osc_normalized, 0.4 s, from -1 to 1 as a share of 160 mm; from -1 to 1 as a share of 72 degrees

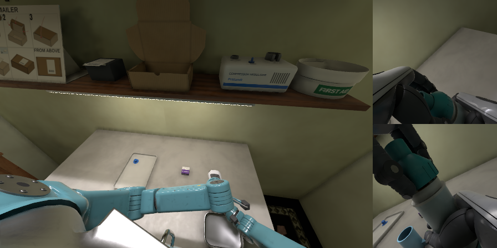R 367 79 847, -25 93 -27, 97 26 -1, 0, tips 16 37 121, 21 56 122, 6 44 118. L 377 37 943, 0 0 -100, -94 -34 0, 45, tips 16 -17 124, 20 -77 125, 4 -77 125. Base. Camera 106 37 1514, 69 34 -64, 44 -90 0

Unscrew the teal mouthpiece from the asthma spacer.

[0.000, 0.000, 0.000, 0.000, 0.000, 0.000, 1.00, -0.011, -0.135, 0.055, 0.007, 0.068, 0.023, 0.008, 0.024, 0.009, 0.042, 0.034, 0.165, -0.001, -0.001, -0.087, 0.37, 0.000, 0.000, 0.000, 0.000, 0.000, 0.000, 0.000, 0.000, 0.000, 0.000, 0.000, 0.000]
